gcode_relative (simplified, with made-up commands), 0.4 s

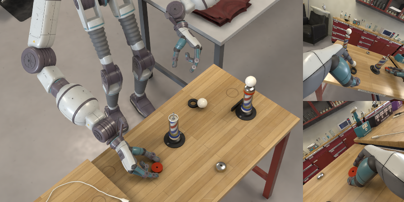R 818 -254 15, 50 73 -47, 82 -57 0, 31, tips 22 23 153, 22 94 155, 9 54 93. L 519 81 144, 43 -64 -64, -83 -56 0, 39, tips 22 -17 154, 21 -98 155, 9 -54 93. Base. Camera 1676 -664 1565, -57 28 -77, 51 86 -6

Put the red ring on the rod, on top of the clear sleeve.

T1 G91 G1 X0.0 Y0.0 Z0.0 A0.0 B0.0 C0.0 S21.9
T1 M100 (thumb) 0.0 4.7 0.2
T1 M100 (index) 0.0 -6.5 0.1
